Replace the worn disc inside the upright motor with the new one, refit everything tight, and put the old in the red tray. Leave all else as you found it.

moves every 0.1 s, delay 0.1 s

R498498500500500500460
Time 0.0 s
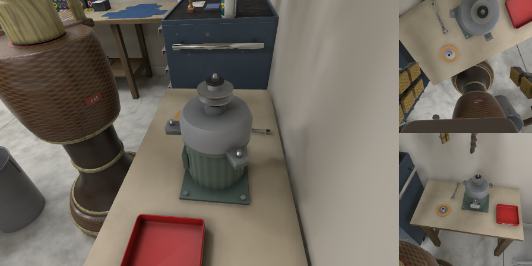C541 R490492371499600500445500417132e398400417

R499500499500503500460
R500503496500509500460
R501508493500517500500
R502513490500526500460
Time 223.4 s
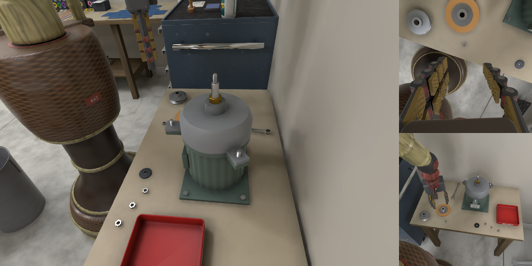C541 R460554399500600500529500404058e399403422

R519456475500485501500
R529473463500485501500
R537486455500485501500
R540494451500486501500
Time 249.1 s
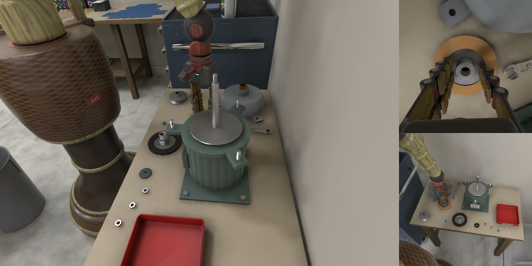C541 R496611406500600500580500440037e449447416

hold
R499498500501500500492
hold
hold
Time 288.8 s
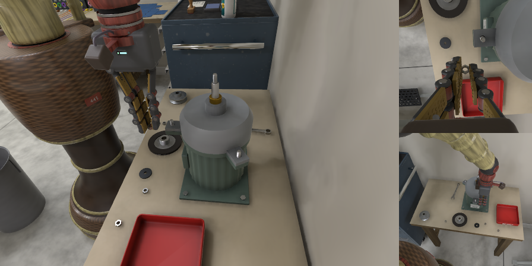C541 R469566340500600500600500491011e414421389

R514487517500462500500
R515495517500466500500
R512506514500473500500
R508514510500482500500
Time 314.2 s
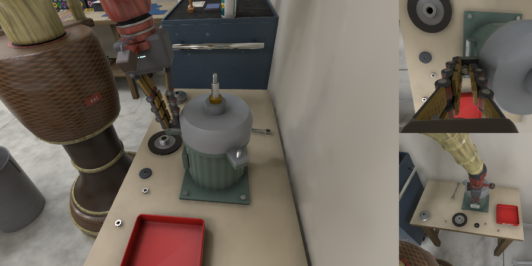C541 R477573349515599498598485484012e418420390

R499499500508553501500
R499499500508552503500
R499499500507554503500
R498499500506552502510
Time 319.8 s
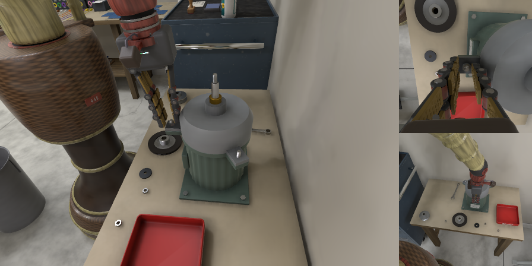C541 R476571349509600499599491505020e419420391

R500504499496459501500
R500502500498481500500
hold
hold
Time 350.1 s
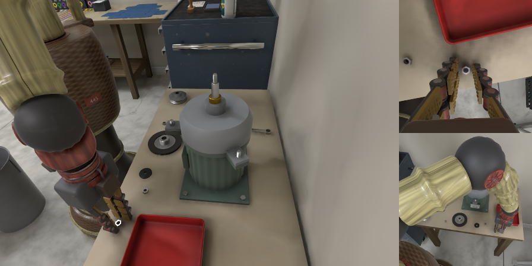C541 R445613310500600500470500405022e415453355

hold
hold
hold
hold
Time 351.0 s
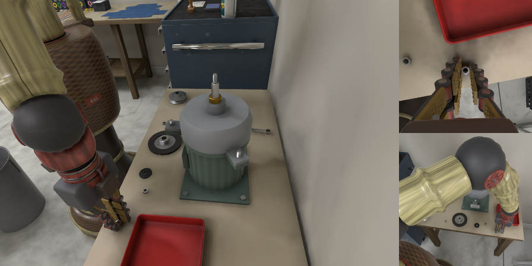C541 R445613310500600500470500405012e415453355

hold
hold
R501489502
R504479502499502500500
R515468504499509500500
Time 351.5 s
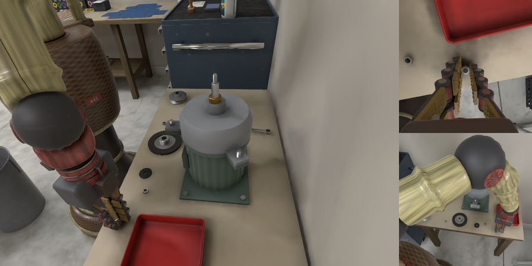C541 R445611310500600500469500405012e415452355

R527462507500515500500
R538455508501521500500
R543453509501524500500
R544451509500525499500
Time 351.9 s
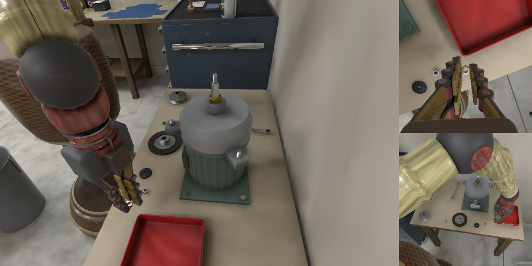C541 R457595312500600500448500415012e418443363

R544451510500525499500
R544450510501526499500
R544451510501526500500
R542453510501524500500
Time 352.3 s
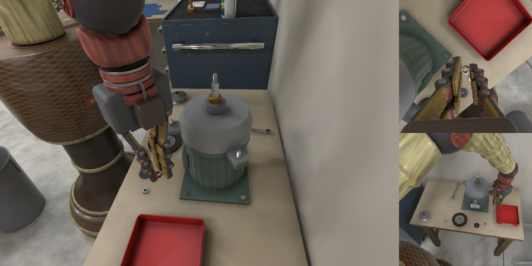C541 R478572316500600500418500443012e423433374

R540456509500523499500
R534465508500520499500
R531477507501516499500
R536492507501516499500
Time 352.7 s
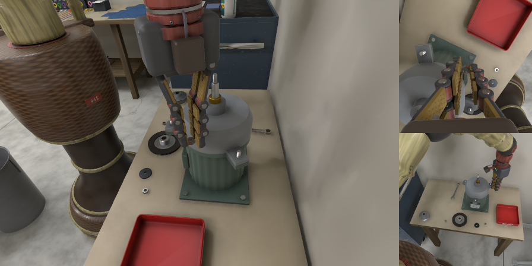C541 R492559319500600499406500467012e426431378

R542504508500518500500
R541515508500517500500
R533522508500513499500
R519523505500508498500
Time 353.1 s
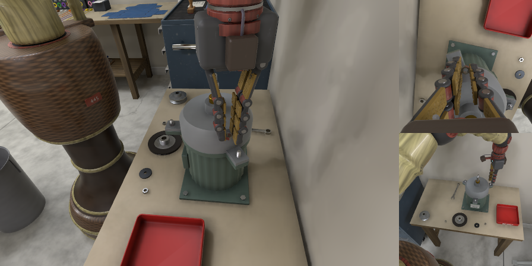C541 R509562322499600500400499490012e435439378

R507519502
R499510500500501499500
hold
hold
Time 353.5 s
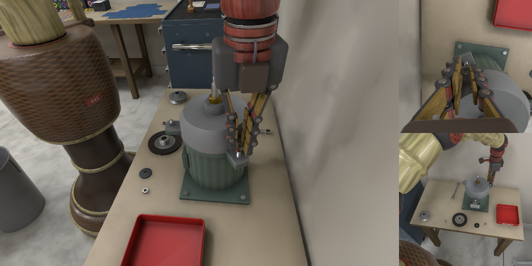C541 R513569323500600500400500495012e440445377

R499499500
hold
hold
hold
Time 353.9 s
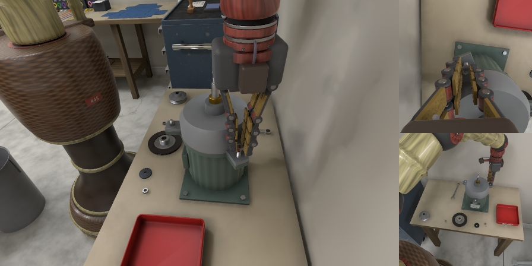C541 R513569323500600500400500495012e440445377

R498498500
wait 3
R498500499
R498502498
R498504498
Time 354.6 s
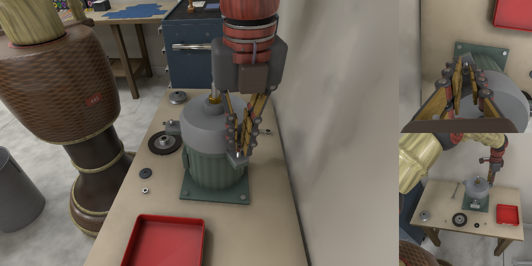C541 R513569322500600500400500495012e440445377

R499504499
R499504500
R499503500
R498501500
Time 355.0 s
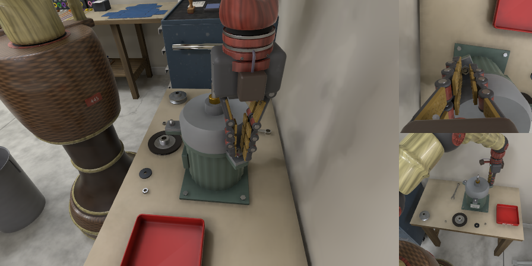C541 R513572322500600500400500495012e440447376

hold
hold
R498500500500520500500
R498499500500539500500
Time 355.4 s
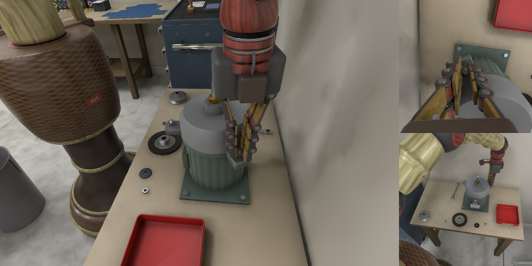C541 R513572322500600500400500495012e440447376

R499499499504548503500
R499499499508549506500
R499499498508549507500
R499499498505549507500
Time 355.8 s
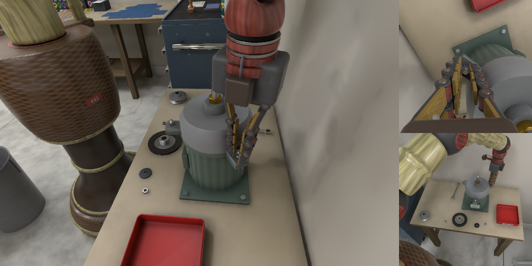C541 R513572322497600507416494554012e442451374

R499499499501549507500
R499499499498549507500
R499499499497549506500
R499499499496549506500
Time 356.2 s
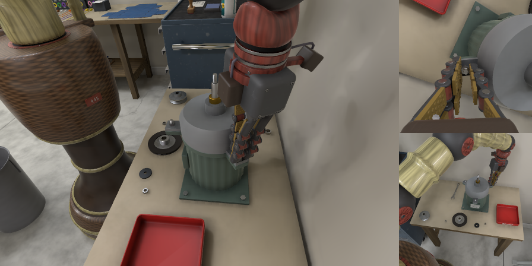C541 R513572322494599514472485595012e443455371

R499500499494549504500
R499500499492546503510
R499500499494529501508
R499500499497511500500
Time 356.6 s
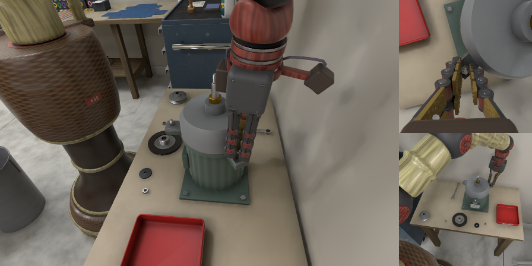C541 R513572322496599510540493591012e442453373

hold
hold
hold
hold
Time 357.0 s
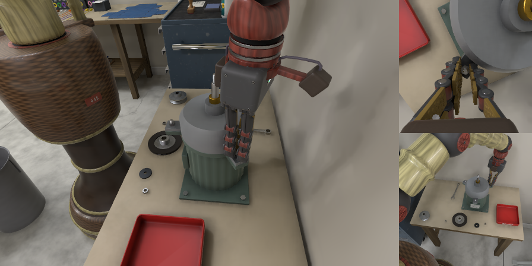C541 R513573322497600508549495587014e442452373

R498497500500500500500
R498496501500496500500
R498493501501477498500
R499491501501456496500
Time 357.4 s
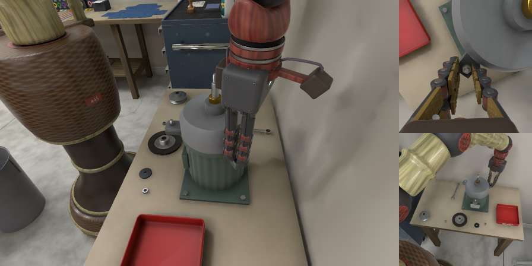C541 R513573321497600508548495588020e442452373

R499492499501445495500
R500496499502442496500
R499499499502442496500
R499499500502442496500
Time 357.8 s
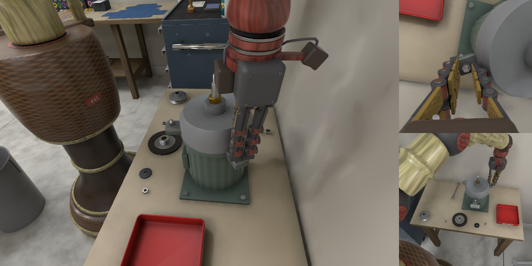C541 R513571321497600508478492597020e441451373

R498498501501442495500
R498498502501442495500
R498502502502442496500
R498506502502446496489
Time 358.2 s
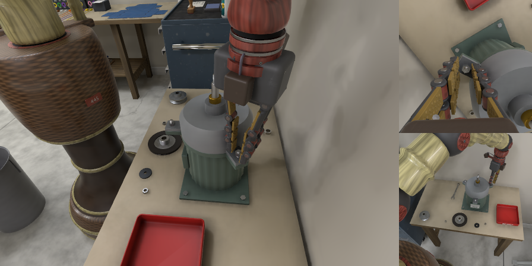C541 R513571321497600507413494548020e441450374

R499505501501465497500
hold
R499497500500498500500
R498498501
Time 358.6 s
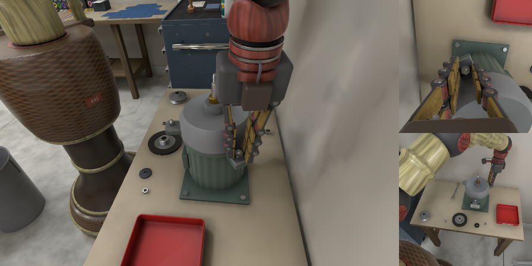C541 R513573322497600508400497499020e442451374

hold
hold
hold
R498498500500500500496
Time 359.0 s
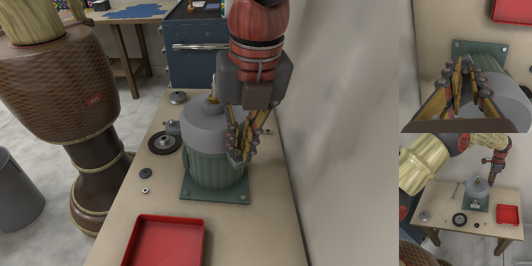C541 R513573322497600508400497499013e442452374

hold
R498498500500504501500
R498498500501523503500
R499499500502544506500
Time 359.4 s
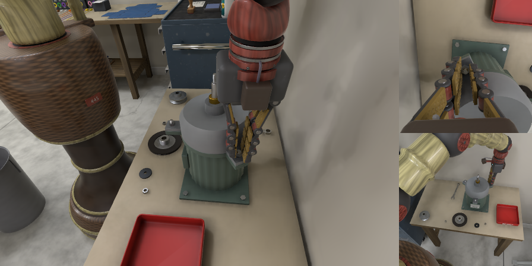C541 R513573322497600508400497500012e442452373

R499499500502555507500
R499499500500558508500
R498499500498558508500
R499499500498557508500
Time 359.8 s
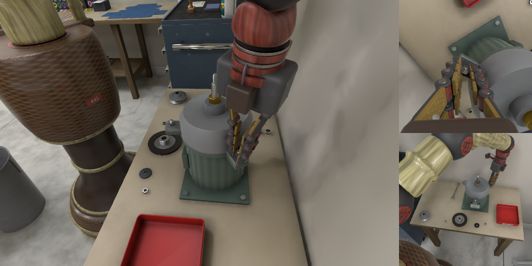C541 R513573322495599513425488565012e442455371

R498499500497557508500
R498499500497558507500
R498500500494558505500
R498500501492554504510
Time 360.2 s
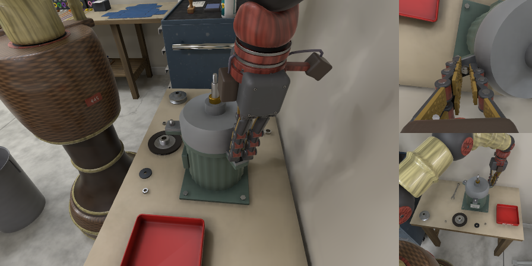C541 R513573322495599513500487599012e442455371

R498500500494534502508
R498500500498513501500
hold
hold
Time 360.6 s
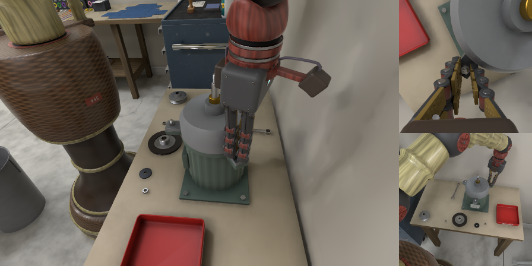C541 R513573322497600508549495587016e442452373

hold
R499496501500496500500
R499494501500477498500
R499491500501456496500
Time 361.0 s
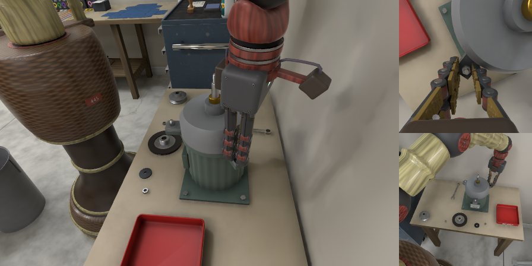C541 R513573322496600508544494589020e442451374

R499492499502445496500
R499496498502442496500
R499500498502442496500
R500499499502442495500
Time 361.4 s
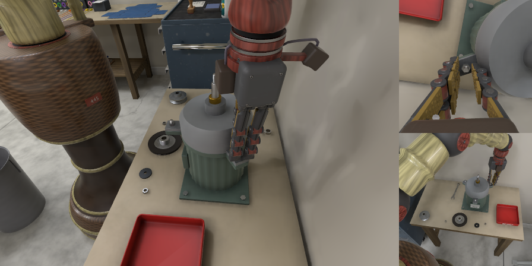C541 R513571321496600508468491594020e442452373

R499498501502442495500
R498498503501442495500
R497501503501442496500
R498505502501446496489
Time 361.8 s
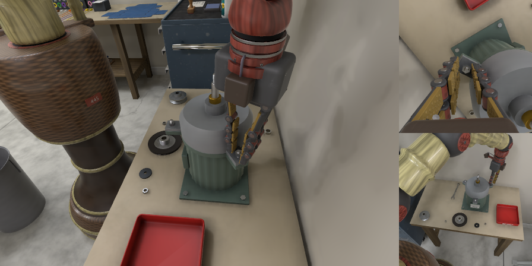C541 R513571322497600508408494539020e441451374

R499505500501466498500
R499501500501487499500
hold
hold
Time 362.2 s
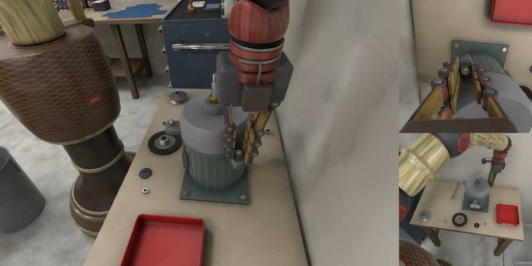C541 R513573322496600508400497499020e442452373

hold
R499498500500504500500
R499498500501523503500
R499498500502544506497
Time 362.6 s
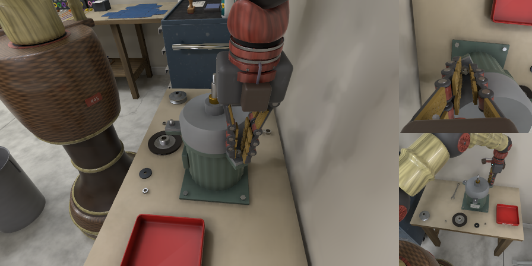C541 R513573322497600508400497501012e442452373

R499498500502555507497
R499498500500557508505
R499498500498558508500
R499498500497558508500
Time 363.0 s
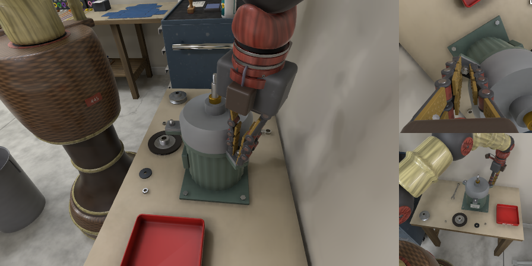C541 R513573322495599513425487565012e443455371

R498498500497557507500
R498498500497557507500
R498498500495558506500
R498499500492554504500
